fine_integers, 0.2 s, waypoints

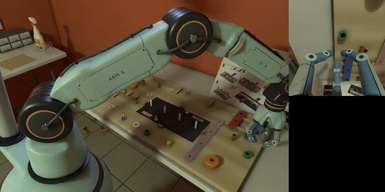R 471 -417 75, 0 0 -100, 53 85 0, 24, tips 0 -20 147, 17 10 146, -17 10 146. Base. Camera -188 -453 650, 62 54 -57, 64 -77 -4
47087,-41749,7473,-8666,-30170,62,2374,0,-1991,14661,1706,983,14632,-1737,992,14618,0,0,0

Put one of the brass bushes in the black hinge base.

47079,-41359,7723,-8666,-30170,62,2383,0,-2015,14677,1700,979,14629,-1768,1011,14632,-20,13,0
